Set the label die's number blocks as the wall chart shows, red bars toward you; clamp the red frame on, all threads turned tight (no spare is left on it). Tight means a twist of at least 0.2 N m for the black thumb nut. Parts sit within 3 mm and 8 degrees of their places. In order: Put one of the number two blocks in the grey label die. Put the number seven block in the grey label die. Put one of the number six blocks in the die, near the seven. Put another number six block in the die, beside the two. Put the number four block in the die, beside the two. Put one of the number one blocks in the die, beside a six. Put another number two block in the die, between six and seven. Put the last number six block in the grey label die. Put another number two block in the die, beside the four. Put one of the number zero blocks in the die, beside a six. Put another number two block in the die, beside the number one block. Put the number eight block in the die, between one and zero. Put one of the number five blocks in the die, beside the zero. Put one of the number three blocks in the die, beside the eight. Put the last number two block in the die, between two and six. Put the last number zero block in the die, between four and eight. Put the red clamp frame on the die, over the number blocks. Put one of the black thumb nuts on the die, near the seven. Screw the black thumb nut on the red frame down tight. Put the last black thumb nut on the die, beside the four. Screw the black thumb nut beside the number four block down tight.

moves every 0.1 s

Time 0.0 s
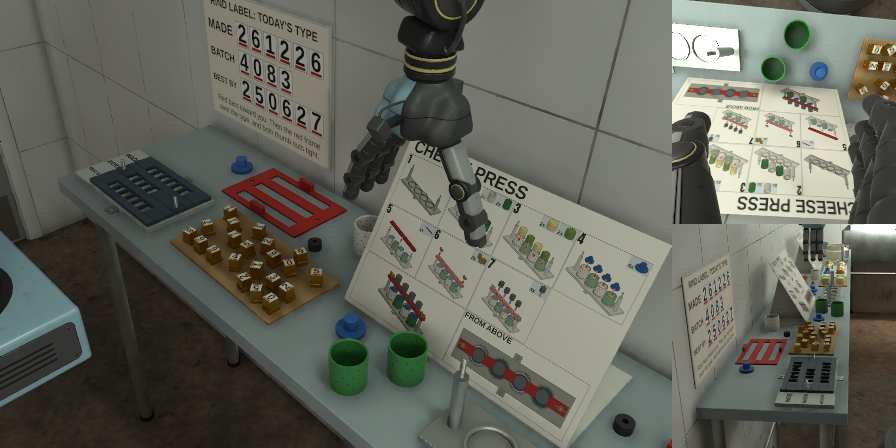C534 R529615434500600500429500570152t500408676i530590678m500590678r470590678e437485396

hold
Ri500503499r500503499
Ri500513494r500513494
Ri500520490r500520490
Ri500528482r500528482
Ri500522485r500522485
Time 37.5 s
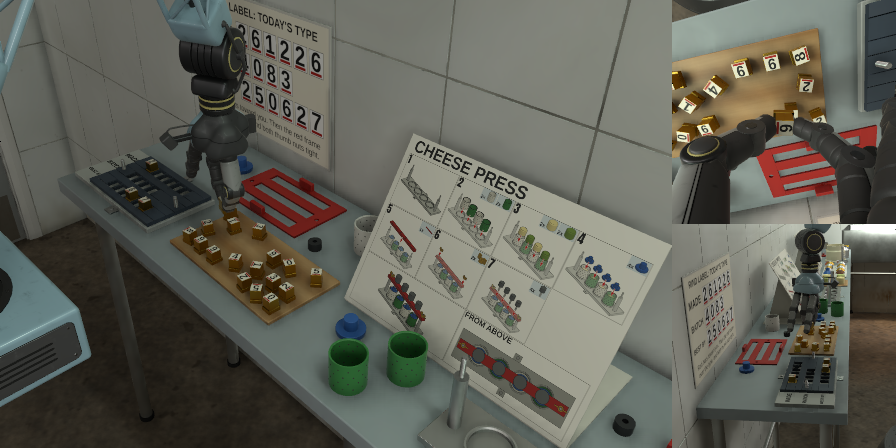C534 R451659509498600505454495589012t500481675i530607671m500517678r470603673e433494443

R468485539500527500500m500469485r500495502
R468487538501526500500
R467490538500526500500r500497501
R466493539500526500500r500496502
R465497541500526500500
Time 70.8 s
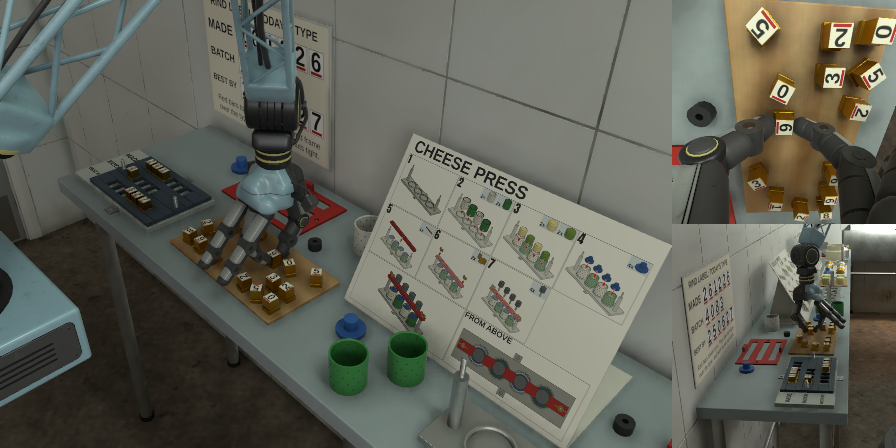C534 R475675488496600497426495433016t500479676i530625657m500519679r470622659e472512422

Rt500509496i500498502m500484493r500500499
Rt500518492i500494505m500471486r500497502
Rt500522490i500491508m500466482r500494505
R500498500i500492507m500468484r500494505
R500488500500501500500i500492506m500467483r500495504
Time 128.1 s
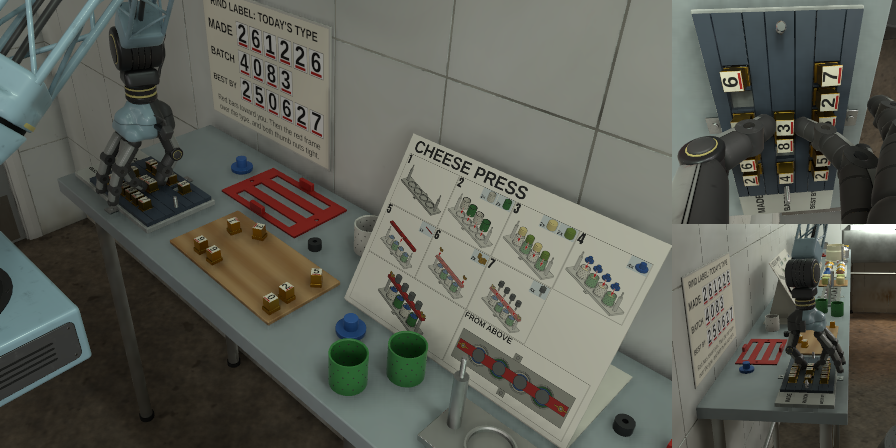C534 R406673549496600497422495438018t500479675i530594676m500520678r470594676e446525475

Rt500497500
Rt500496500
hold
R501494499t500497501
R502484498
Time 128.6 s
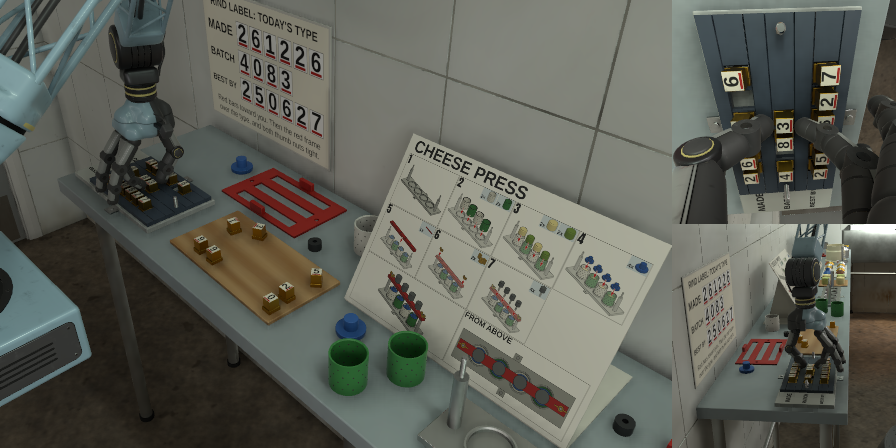C534 R406672548496600497422495438022t500476675i530594676m500522677r470594676e446524475

R508474492500503500500
R518471483500506500500t500500501i500513494r500513494
R528473472500509500500i500517491m500500501r500520489
R536476463500513500500i500517490r500523486
R541480456499518500500i500516489
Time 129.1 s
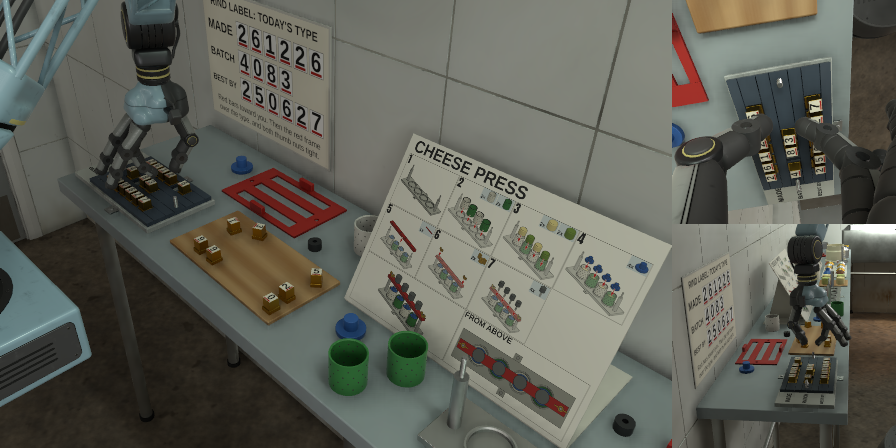C534 R419658536496600498413496451023t500476676i530611667m500522678r470615665e448511459

R544486453499521501500i500514490r500512491
R545491452499523501500i500511492r500507494
R544495452499525500500i500506495
R543497451499526500500
R543499451499527500500
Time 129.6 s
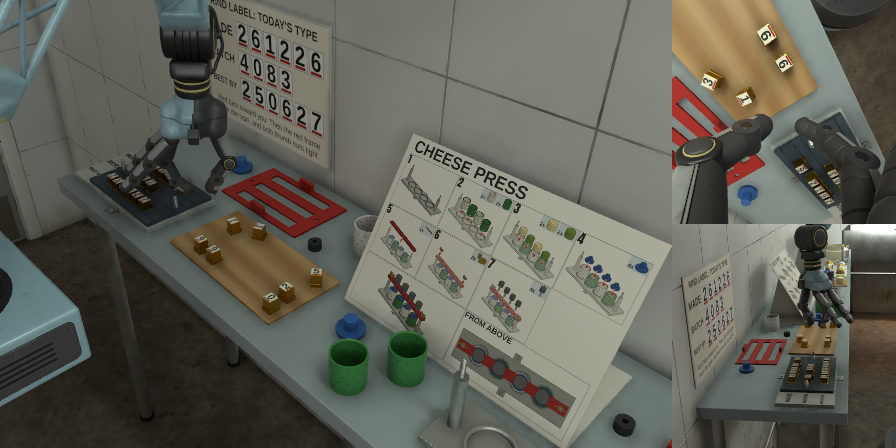C534 R441654510495600500400495493023t500476676i530623658m500522678r470624658e448499436

R544499451500528500500r500501499
R543500451500529500500i500502498
R543501451499530500500
R543503452499529500500
R543506452499528500500
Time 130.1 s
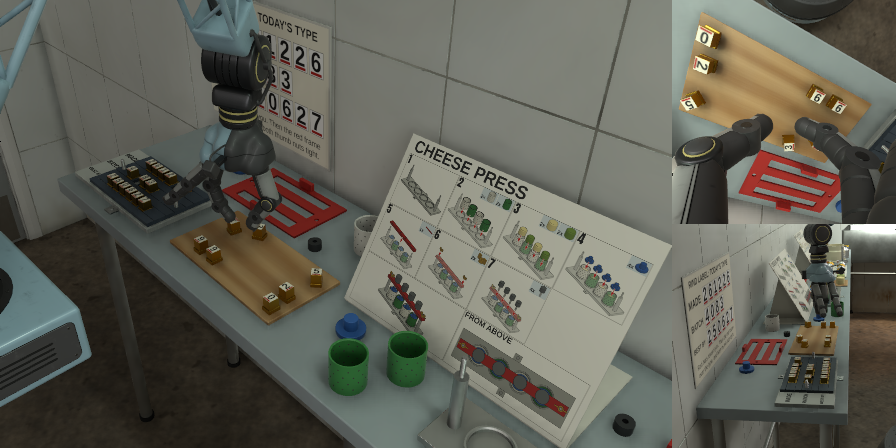C534 R462655487494600503409494540023t500476676i530623659m500522678r470624657e446493419

R542510453499526499500
R539516457499522499500
R533521463500516499500
R525522473500511500500
R515520484499506500500
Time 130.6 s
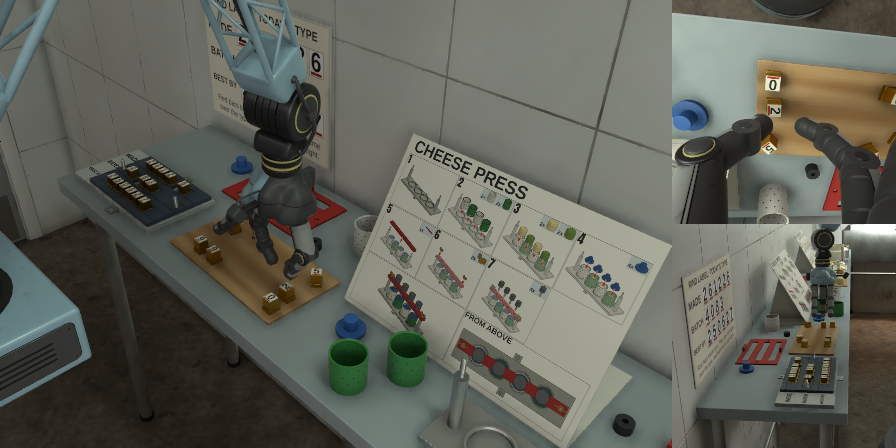C534 R481664466495600505430493571023t500476676i530623659m500522678r470625657e453495412

R507514494
R501507498
R499501499500500499500
hold
hold
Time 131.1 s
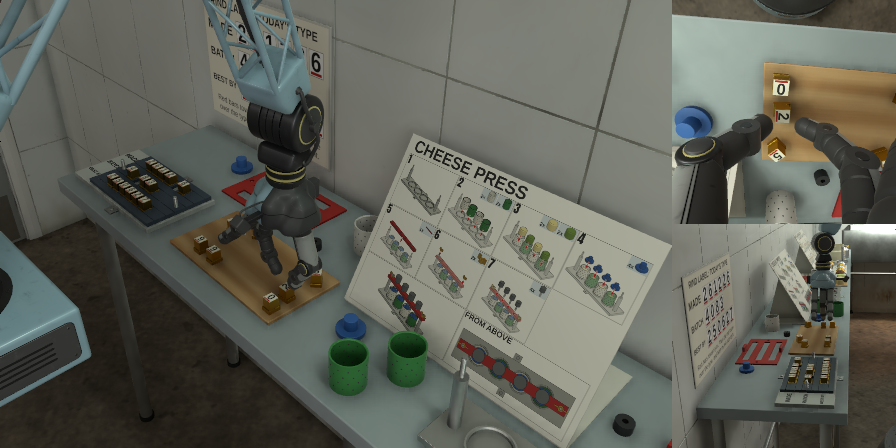C534 R482667464496600504430495571023t500476676i530623659m500522678r470625657e455497413

R501504501
R501509501500499500500
R501514501
R500515500
R500513500
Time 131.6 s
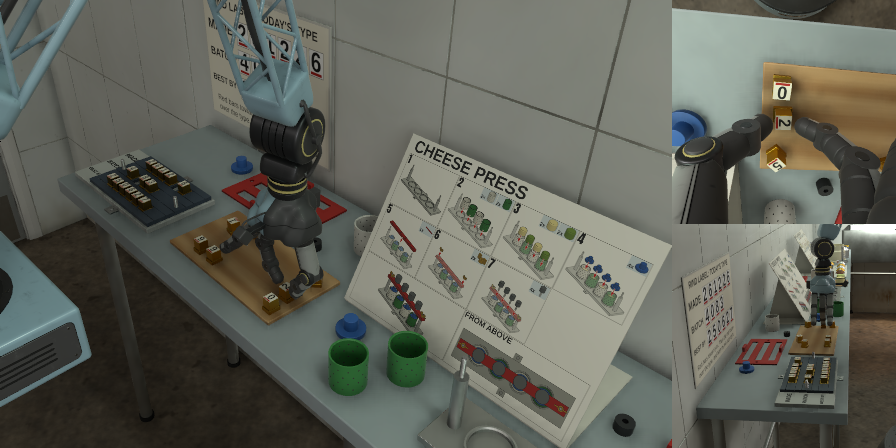C534 R482673465496600504430494571023t500476676i530623659m500522678r470625657e459500416

R500510500
R500505500
hold
hold
Rt500503500i500502498m500498500
Rt500506500m500495500
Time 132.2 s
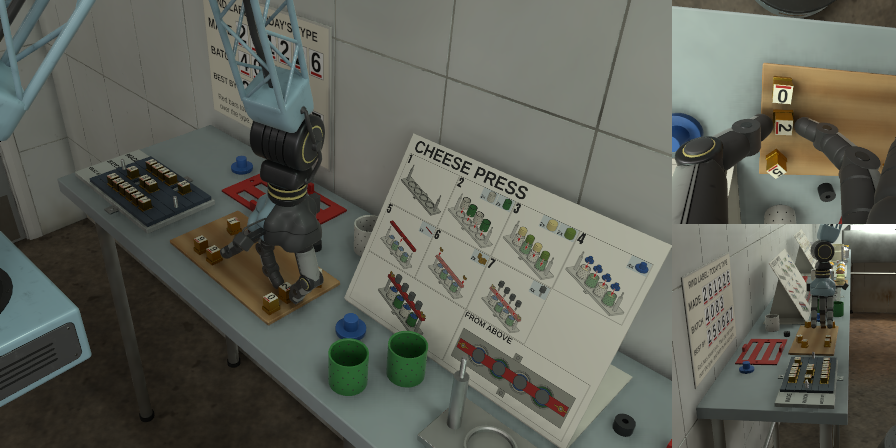C534 R482675465496600504430495571023t500476676i530623659m500522678r470625657e460501418

Rm500494500
Rt500505500m500494500
Rt500506497i500502498m500491496r500498502
Rt500514494i500498501m500480491r500493506
R500499500t500517492i500494505m500475487
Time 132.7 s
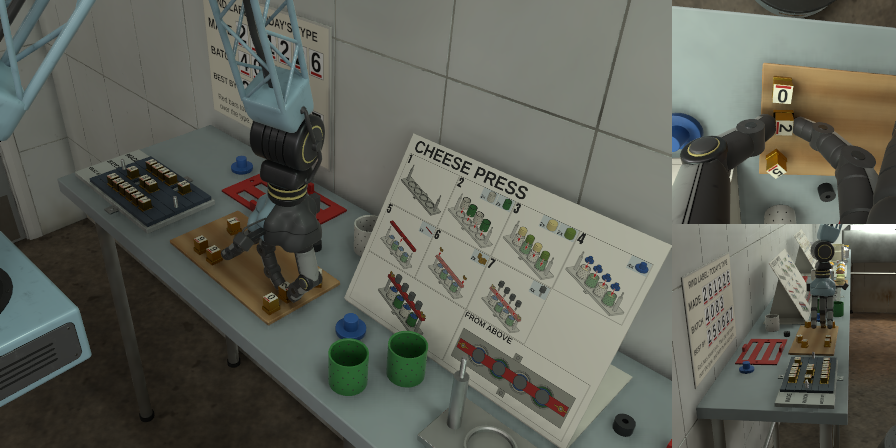C534 R482675465496600504430495571014t500480676i530620661m500517678r470623659e460501418

R499489501500501500500t500515493i500492506m500477489r500492506
R497477503500502500500t500516493i500494505m500475488r500492506
R491469511500507500500t500518492i500496503m500473487r500492506
R484468520500513500500t500519492i500498501m500471486r500492505
R475470533500520500500t500519491i500498501m500471485r500492505
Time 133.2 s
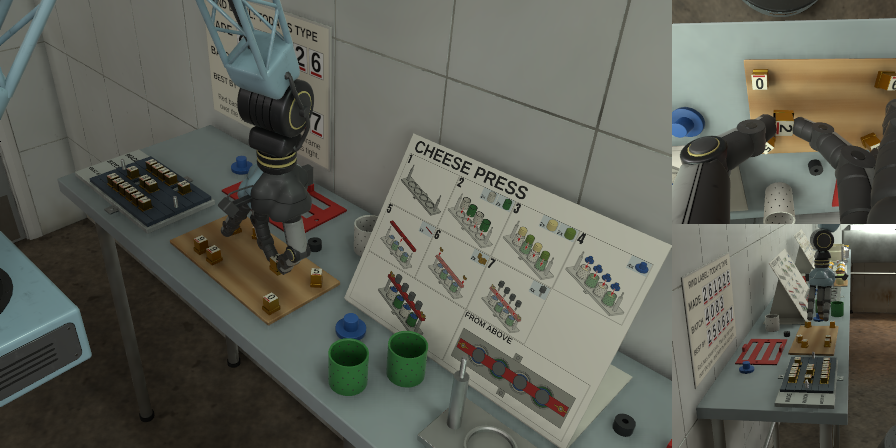C534 R479664469497600504437495577013t500481675i530610669m500517678r470611668e451494416

R469472541500525500500r500492505
R467476545499525500500i500496502r500492505
R467481546500523501500t500519491i500495503m500470484r500492504
R468488545500521501500t500520491i500495503m500469484
R470492544500519500500i500495503r500496502
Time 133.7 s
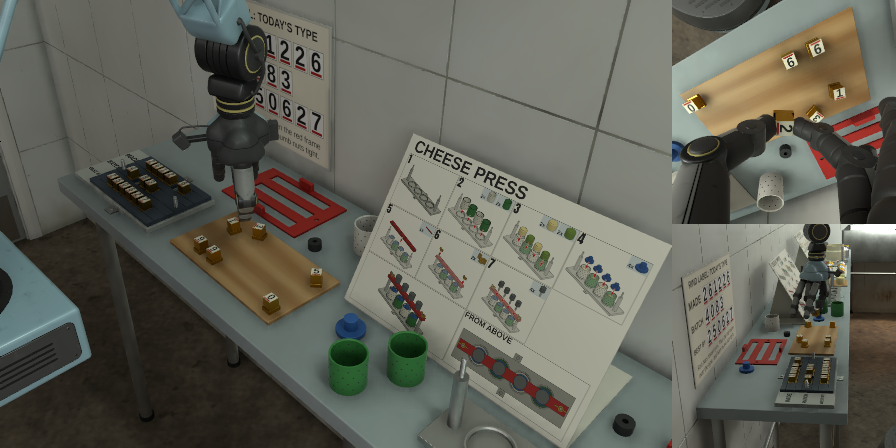C534 R461652494499600505478495598012t500481675i530603673m500517677r470598675e434489428

R470495543500518500500m500468484r500496502
R469497544501517500500
R469500543501517500500
R469501543501517500500
R468502543500518500500
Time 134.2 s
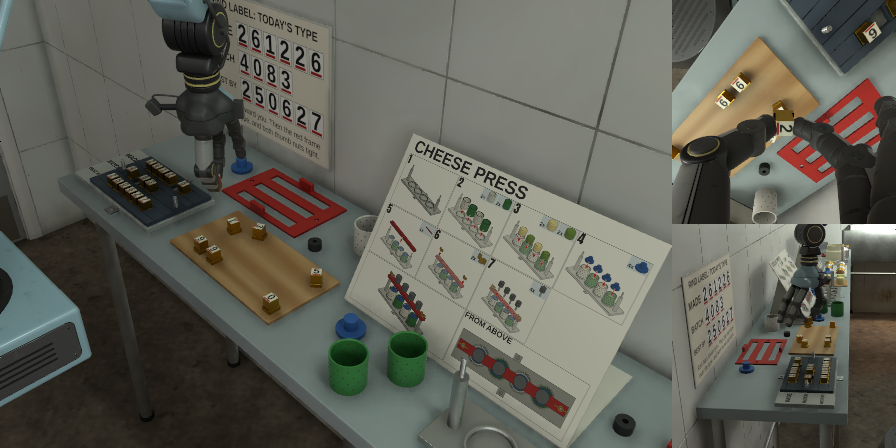C534 R445651517501600505510495599012t500481675i530601674m500517677r470595677e425491443

R468504542500519500500
R467506542501520500500
R467508541501521500500
R467512541501523500500
R468517540500525500500e478518537
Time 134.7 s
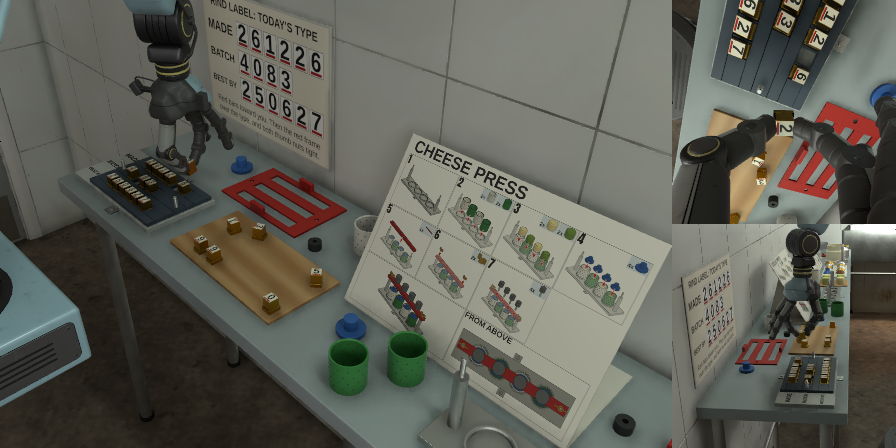C534 R428656539502600504548495588012t500481675i530601674m500517677r470595677e414497461

R471520537500525500500e478520536
R476522532501524500500e478521534
R484521522501517499500e484518526
R491518512501509499500
R497511504501503500500
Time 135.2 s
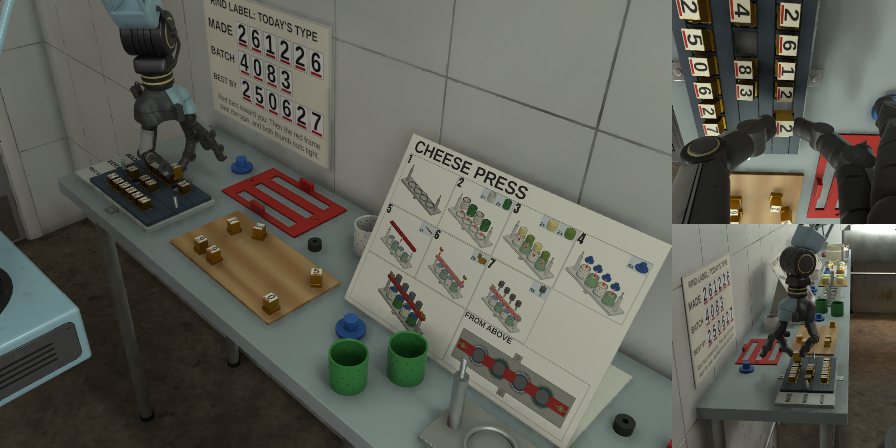C534 R419666551504600503572495569012t500481675i530601674m500517677r470595677e406507476

R500504501501501500500
hold
hold
R500504499
R500509499500501500500
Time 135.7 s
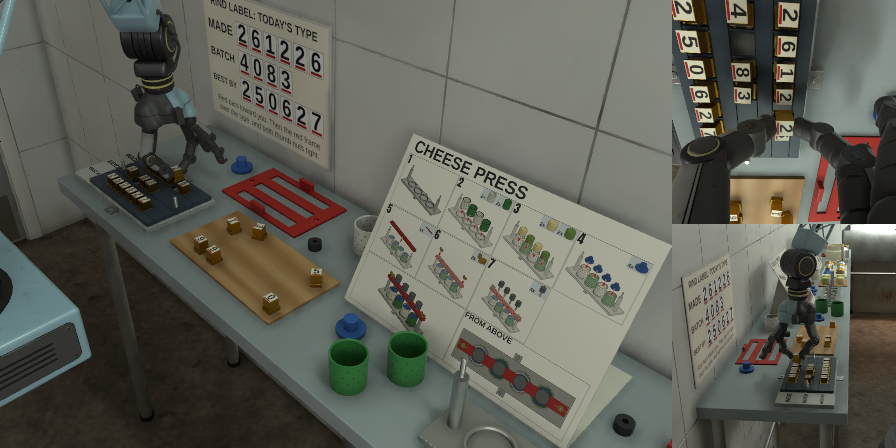C534 R419668551504600504572495569012t500481675i530601674m500517677r470595677e405508477

R499511499
R499510500
R500509500
R500507500
R500503500
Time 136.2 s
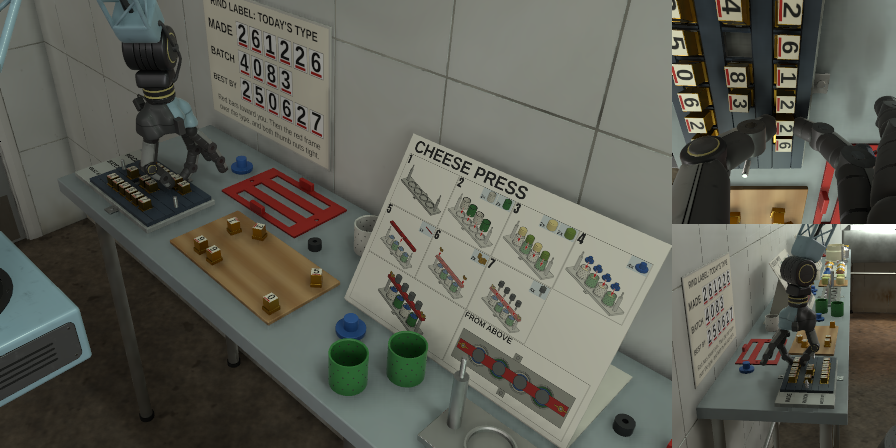C534 R418673551504600503573495568012t500481675i530601674m500517677r470595677e406511480

hold
hold
Rt500510496m500483493
Rt500501500m500499500
Rt500499500m500501500
hold
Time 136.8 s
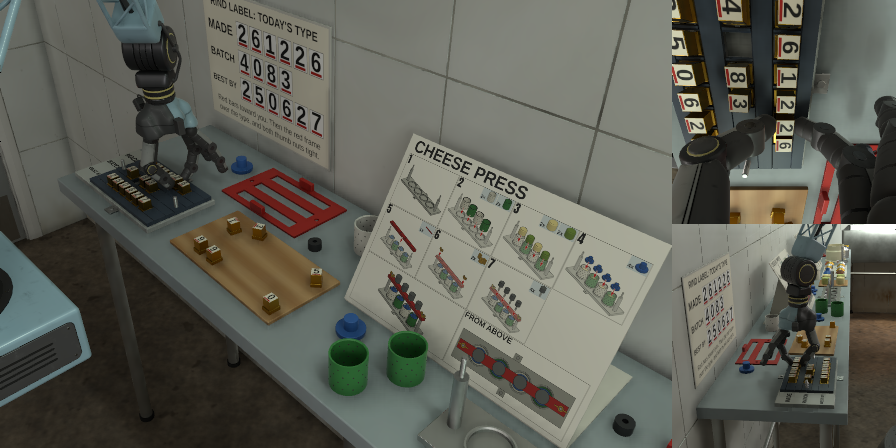C534 R418673551504600504573495568016t500480676i530601674m500519678r470595677e406511480

Rt500499499m500500499
hold
Rt500498499m500501499
Rt500498500
R501494499t500498500m500501500
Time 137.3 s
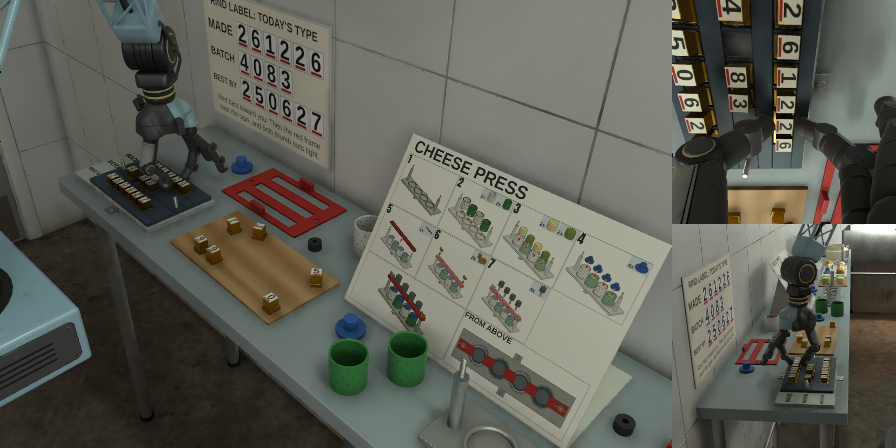C534 R418673551504600504573495568019t500478675i530601674m500520677r470595677e406511480

R501483498t500499500
R505473492t500499501i500512493m500501501r500515492
R512469481500501500500i500514491r500520488
R521471469t500499501i500512492r500521487
R528474458i500513490r500516489
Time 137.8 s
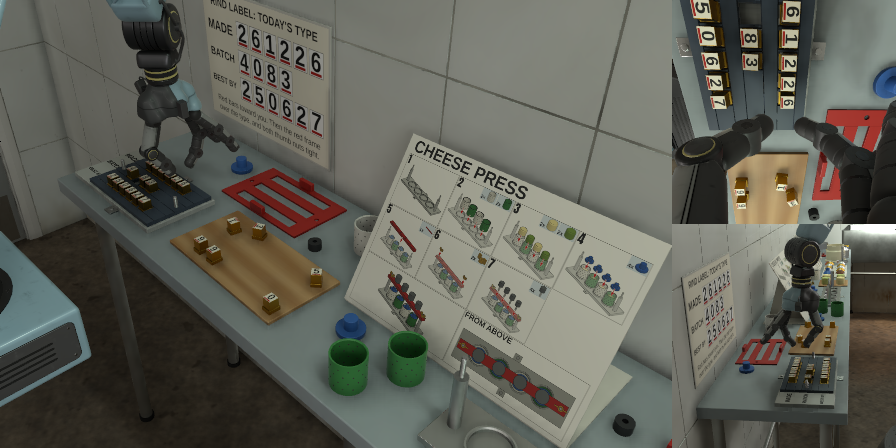C534 R424659542504600504574494567022t500476676i530612668m500522678r470615665e407502469

R532481451499501500500i500513489r500511491
R534487448r500507494
R534493446499501501500i500508493
R534497446i500503497
R535499445i500505496r500501499
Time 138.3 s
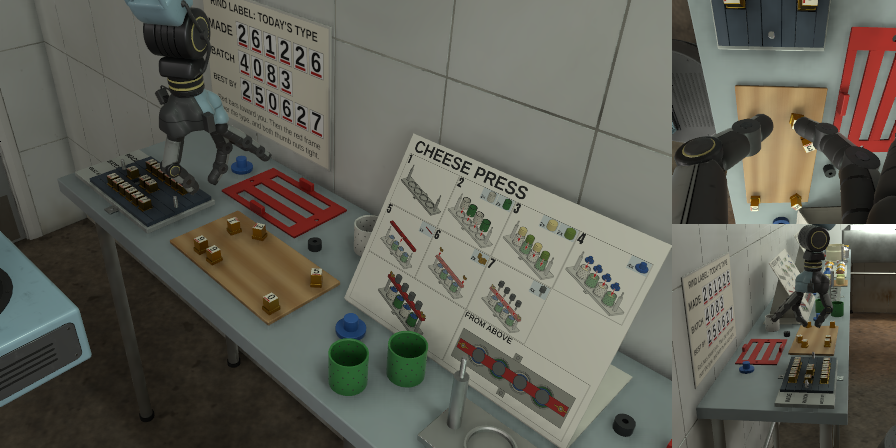C534 R442654514504600504575495566022t500476676i530622660m500522678r470624658e414491451

R534499446r500501499
R533500445
R533500445
R532502445
R532503445
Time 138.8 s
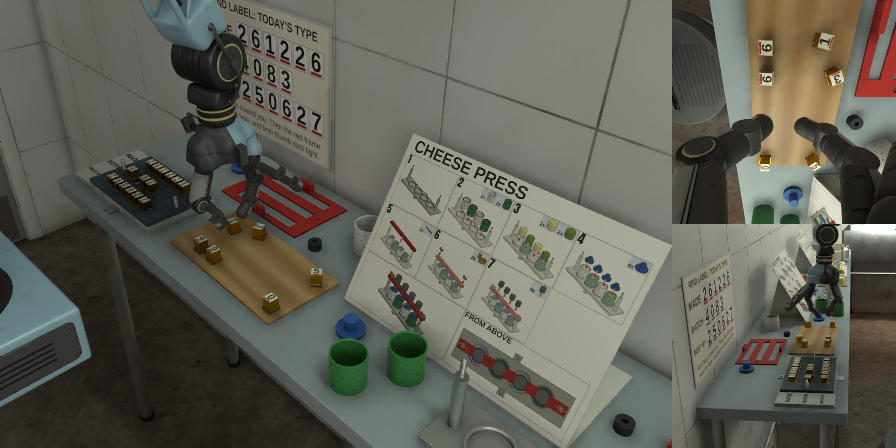C534 R459655486503600504574495567022t500476676i530623658m500522678r470624657e421487435

R532506446
R532510447
R530516452
R525520459
R518521470
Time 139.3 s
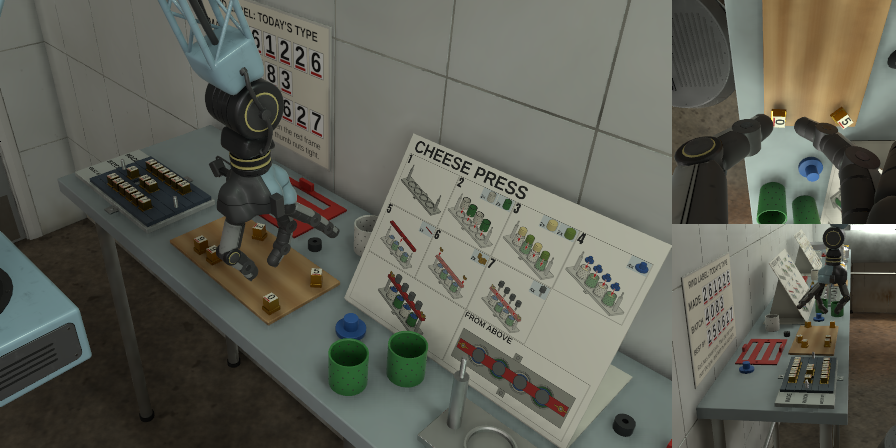C534 R473661462503600504575495567022t500476676i530623658m500522678r470625657e432488426

R511520482
R505514492
hold
hold
hold
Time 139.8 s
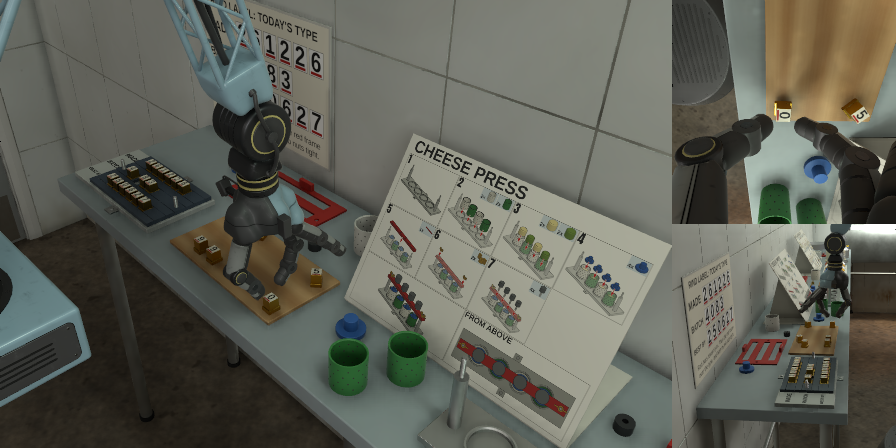C534 R476667457504600503575495566022t500476676i530623658m500522678r470625657e438491427

hold
R501505500500501500500
R501510499
R501515500
R500515500
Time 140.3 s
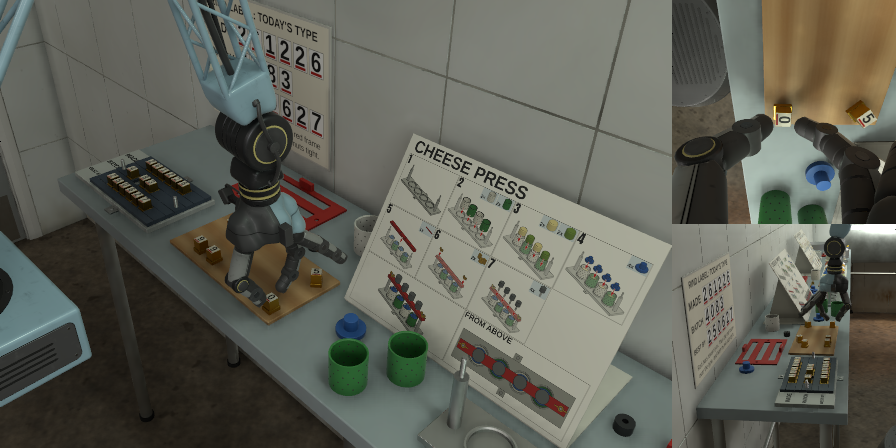C534 R476671457504600503575495566022t500476676i530623658m500522678r470625657e441493430

R499513500
R500510500
R500506500
hold
hold
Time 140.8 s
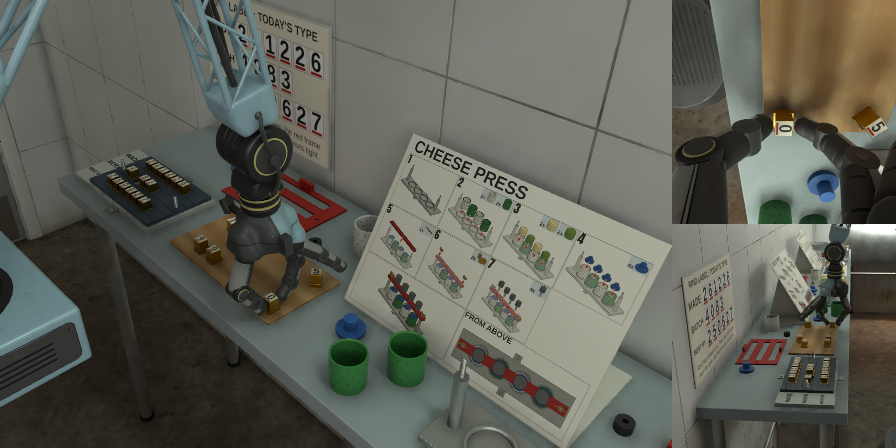C534 R476675457504600503575495566022t500476676i530623658m500522678r470625657e445496433

hold
Rt500504500m500496500
Rt500505500m500495500
Rt500505500m500495500
Rt500501500m500499500
Rt500509496i500499500m500485494r500497503
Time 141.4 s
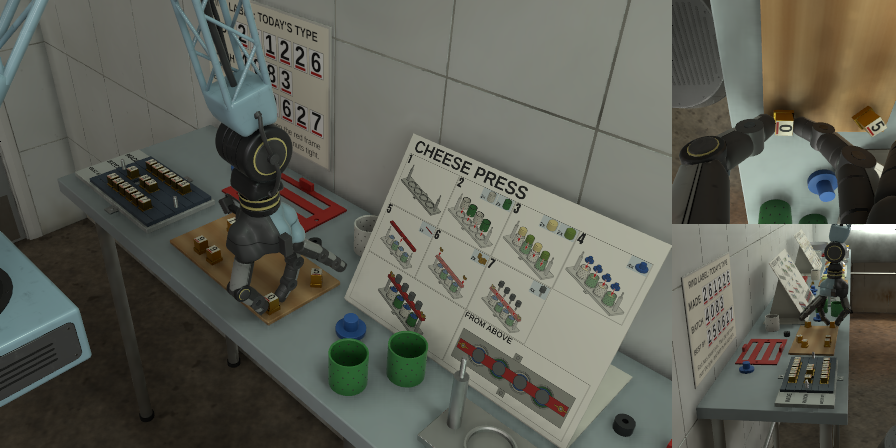C534 R476675457504600503575495566016t500479676i530623658m500519679r470625657e445496433

Rt500518492i500496503m500471486r500493506
R500493500t500522489i500492506m500466482r500493506
R499482501t500520491i500493505m500469484r500492506
R494473508t500521491i500495503m500468484r500492506
R487471518i500498501m500467483r500492506
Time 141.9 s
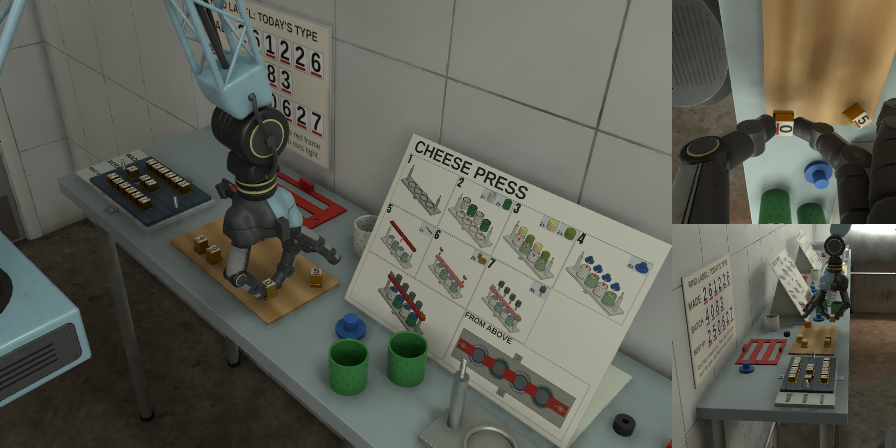C534 R475667460504600503575495566012t500481675i530606671m500517678r470614666e439492429

R479472530t500521491i500501499r500492505
R471474541i500503498r500492505
R465477549r500492505
R463481552r500492505
R463484553500499500500r500492504
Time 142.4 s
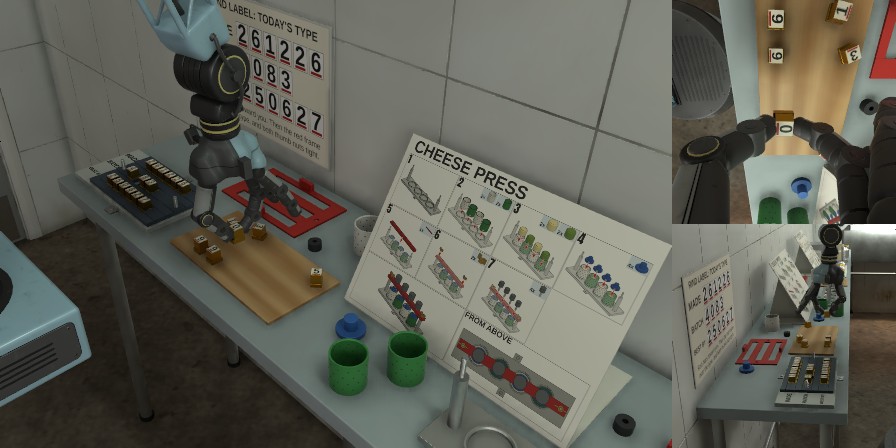C534 R460656480504600503575495566012t500481675i530604673m500517678r470603672e421486433

R463486553
R462490553
R460493553i500503498r500496501
R459496552
R458498551
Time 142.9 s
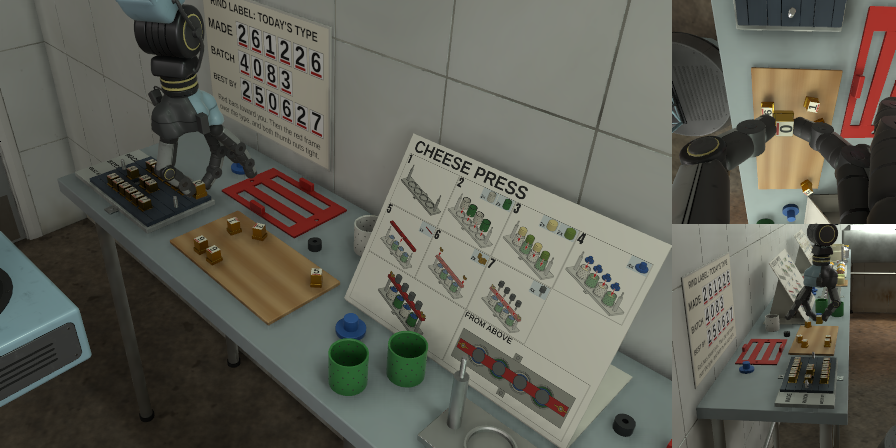C534 R438651511504600503575495566012t500481675i530605673m500517678r470594676e410487444

R458501551
R457503551
R457505551
R457506550501499500500
R457509549
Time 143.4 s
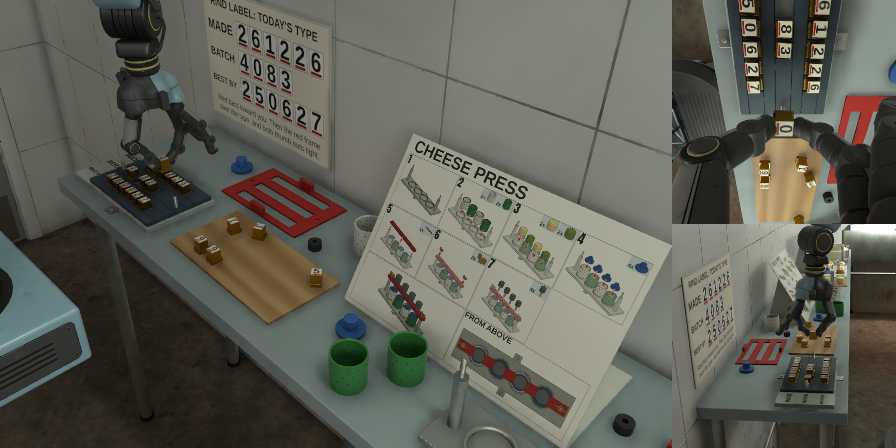C534 R418653535504600503574495567012t500481675i530605672m500517678r470594676e402494460

R457513548e486521534
R460519545
R466524538501499500500
R475526527
R485523516
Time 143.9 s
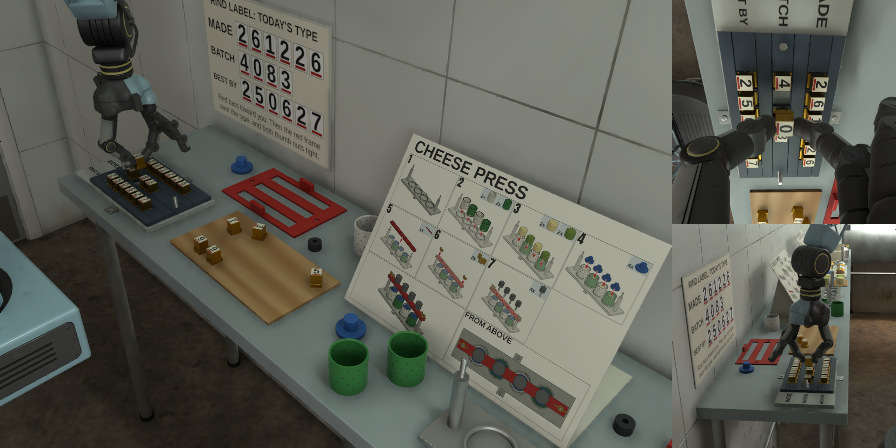C534 R398664557505600503574495567012t500481675i530605672m500517678r470594676e394507478

R494516506501499501500
R499507501
hold
R501500499501500500500
hold
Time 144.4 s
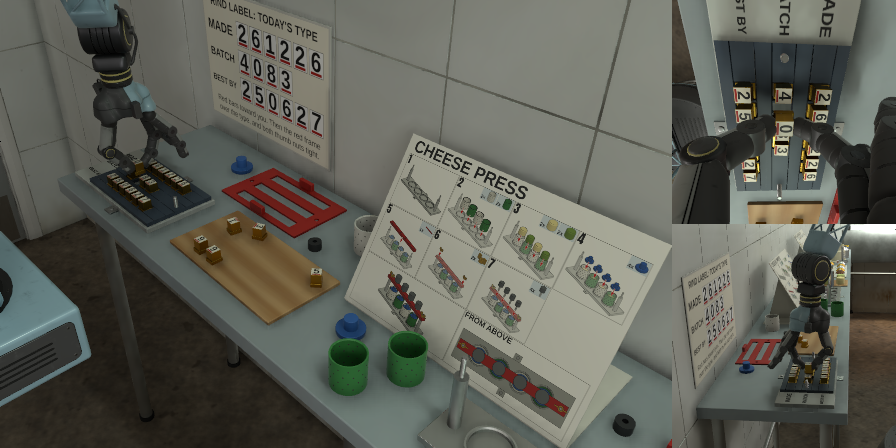C534 R397667558504600504573495568012t500481675i530605672m500517678r470594676e394509481

hold
R499504500
R499508500
R499511500
R500510500
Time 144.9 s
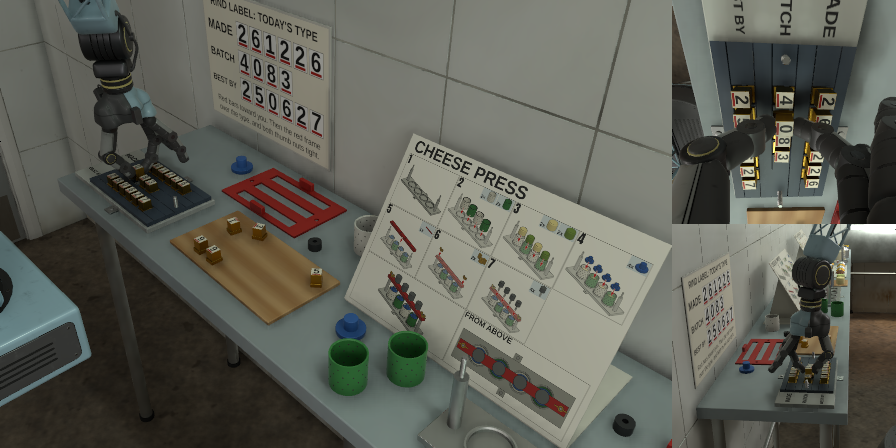C534 R397671558504600504573495568012t500481675i530605672m500517678r470594676e393511482

R500508500
R500506500
hold
hold
hold
Rt500516494m500474488
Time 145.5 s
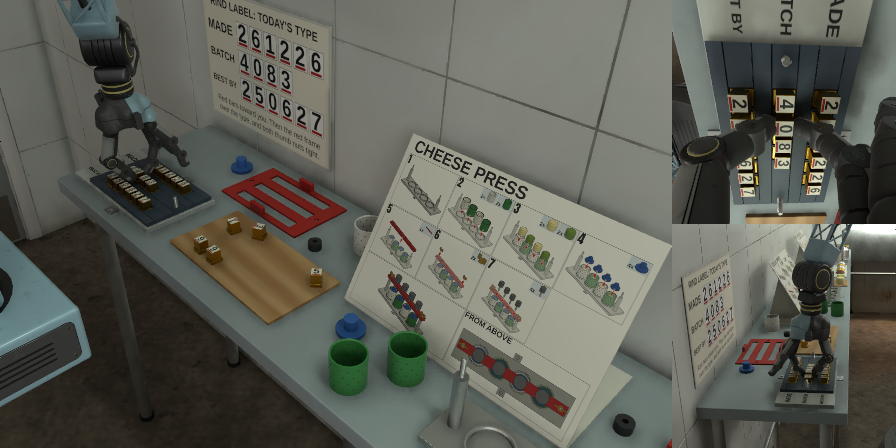C534 R397673558504600504573495568012t500481675i530605672m500517678r470594676e393512484

Rt500505498i500501499m500491497
Rt500499500i500501500m500500501
Ri500501500m500501500
hold
Rt500499500m500500499
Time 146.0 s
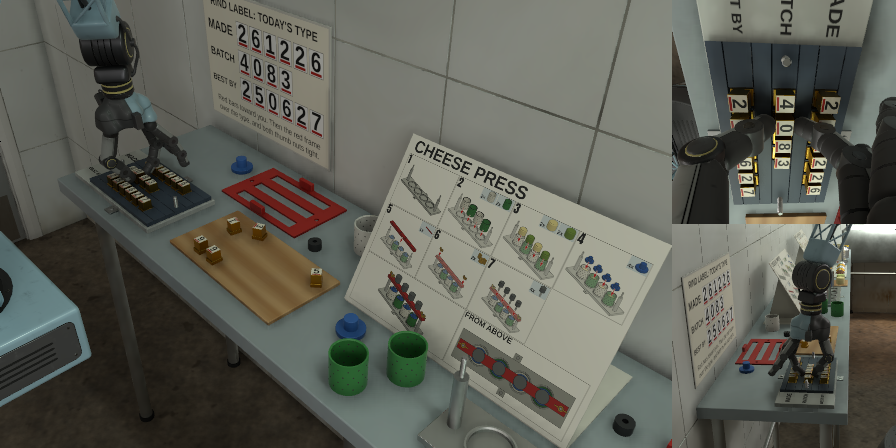C534 R397673558504600504573495568017t500479675i530605672m500519678r470594676e393512484

Rt500497500i500502499m500503499r500504498
hold
Rt500497500
hold
R500499500t500498500
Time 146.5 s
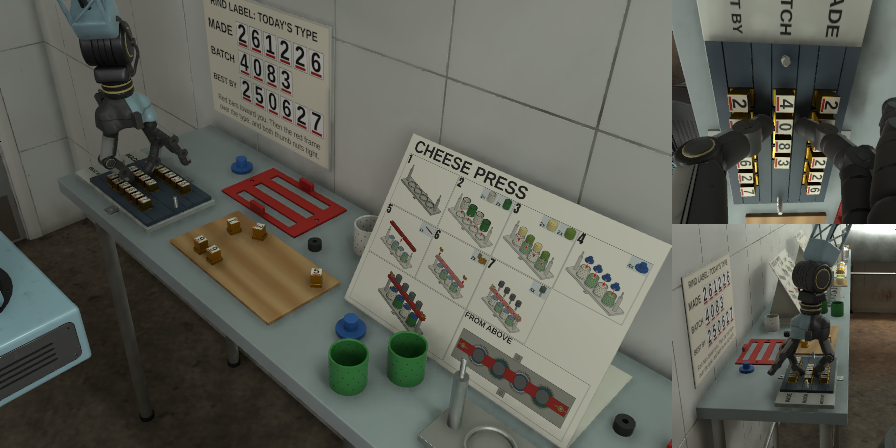C534 R397673558504600504573495568021t500477675i530607671m500521677r470598674e393512484

R500491499t500498500
R500481499
R500474500i500503498r500504499
R500475500t500501500i500510493r500515492
R501485500t500500501r500519489
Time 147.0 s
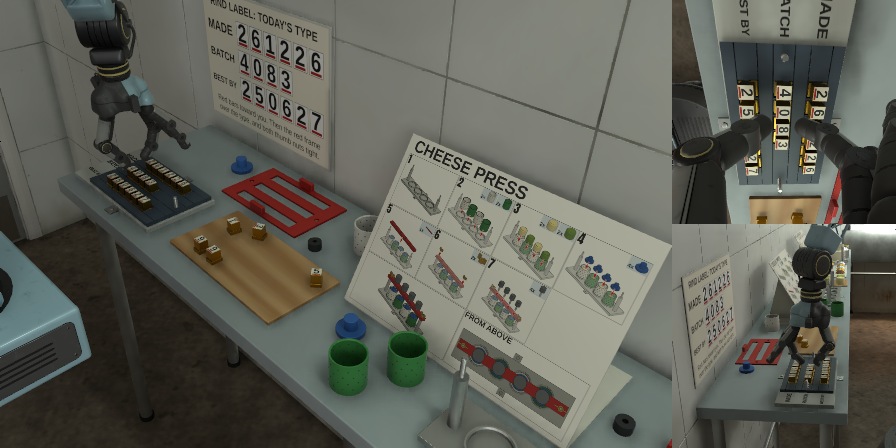C534 R396663558504600504573494568023t500476675i530612667m500522677r470606670e393507479

Ri500508494r500518488
Ri500507494r500513490
Ri500506494r500508493
Rt500486500i500499501m500511501r500492505
R500500500t500477502i500485510m500515503r500485511
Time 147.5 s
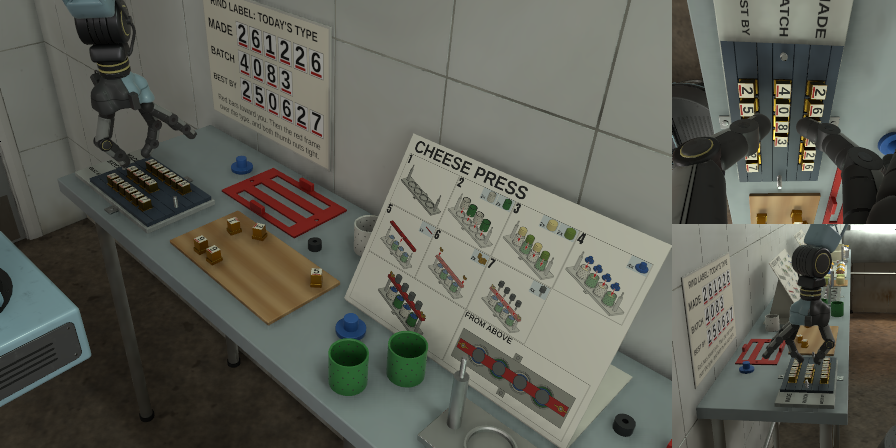C534 R397663558504600504573495568027t500474676i530620661m500524678r470621660e393507478

Rt500475502i500485510m500516503r500485510
Rt500478501i500491506m500516502r500485509
Rt500484501i500505497m500517501r500486507
Rt500487501i500506496m500517501r500487506
Rt500491501i500506496m500517500r500489505
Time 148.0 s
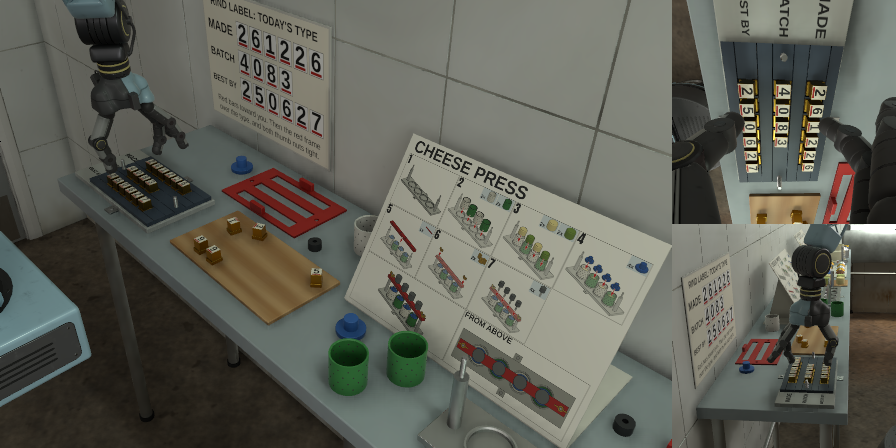C534 R397663558504600504573495568082t500444679i530606672m500550681r470597674e393507478

Rt500491501i500505496m500517499r500491503
Rt500492501i500506496m500517498r500493502
Rt500492501m500513499r500494501
Rt500492500i500506496m500510499r500496501
Rt500492500i500503498m500507500
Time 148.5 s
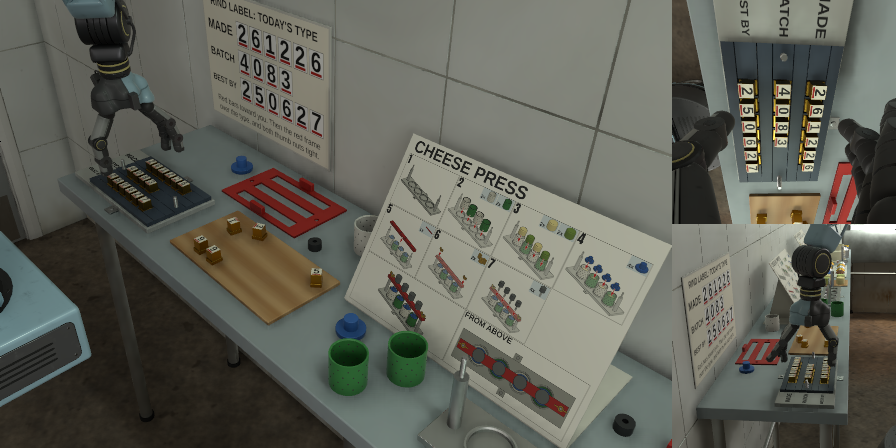C534 R397663558504600504573495568117t500432680i530610669m500573680r470586678e393507478

Rt500492499m500507499
R502500499t500489499m500506500
R511499498t500488498i500499500m500506499
R523498496500501500500t500488498m500505500
R538496494t500488497i500498501m500505499
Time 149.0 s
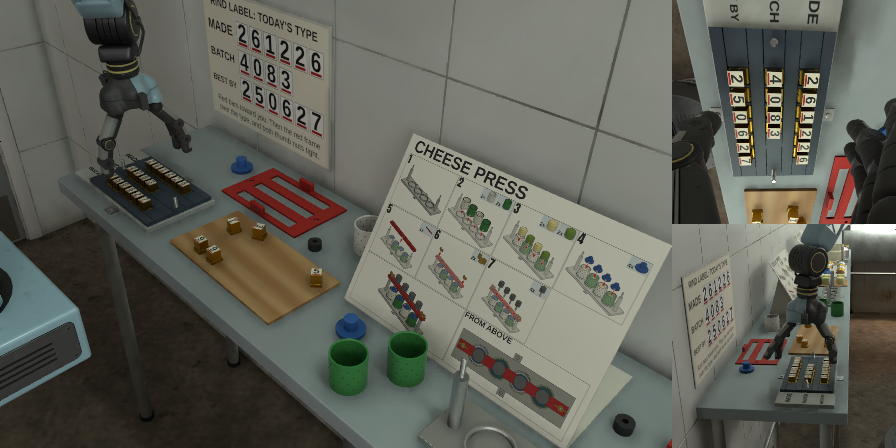C534 R403662557504600504574495567142t500417678i530609669m500582679r470585678e396506477

R548496492t500491498i500493504m500505500
R556496491499500501500i500492504m500505499
R560496491t500497499m500504499
R562496492499500501500i500494502
R562496493i500494503
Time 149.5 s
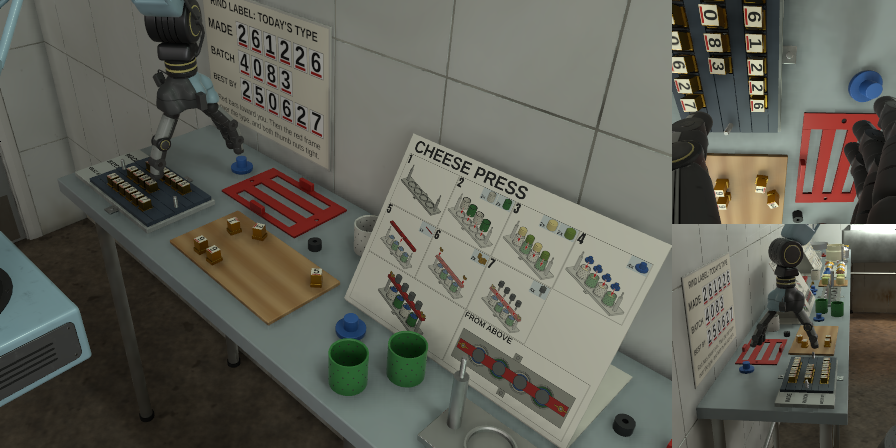C534 R433660552503600503574496568152t500410676i530599674m500588678r470585678e411506474

R561496492499499501500i500493503m500501500
R561495491i500493502
R561497490499500501500
R559501490i500496501
R552509492i500494501
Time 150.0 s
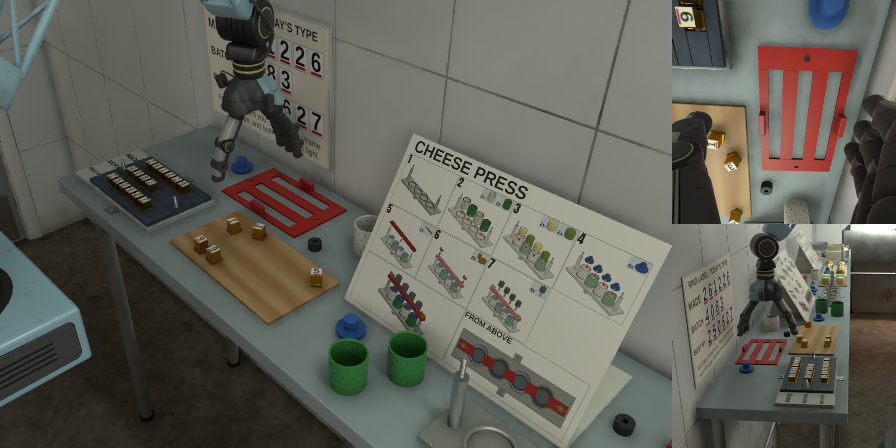C534 R464659547501600501573499568152t500409676i530590677m500589678r470585678e429509470

R542515494i500494501
R527518496i500495501
R514515498
R505509499
hold
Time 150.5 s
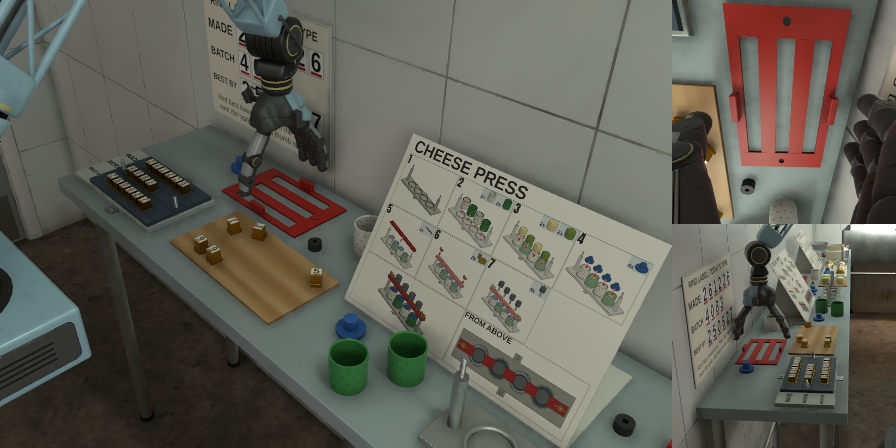C534 R475666546501600501573499568152t500409676i530585678m500589678r470585678e437515472

R500500500500500500500
hold
hold
R501503500
R501506500500499500500
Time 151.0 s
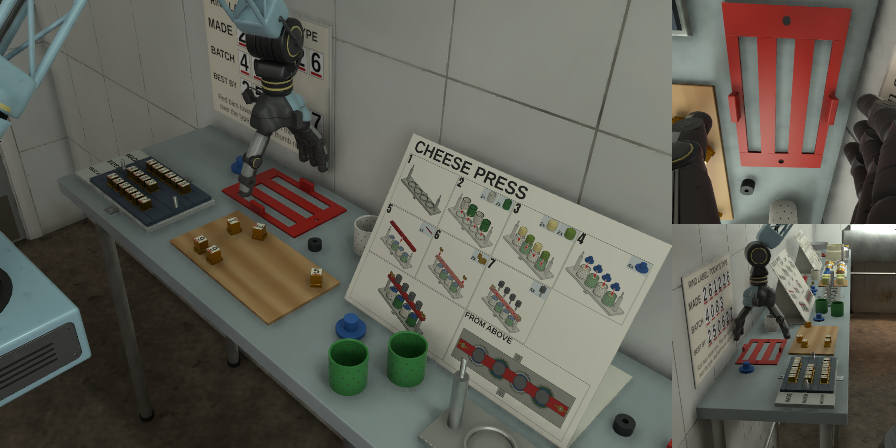C534 R475667546501600501573499568152t500409676i530585678m500589678r470585678e437515472

R501509501
R501511501
R501513501
R500515500
R500515500
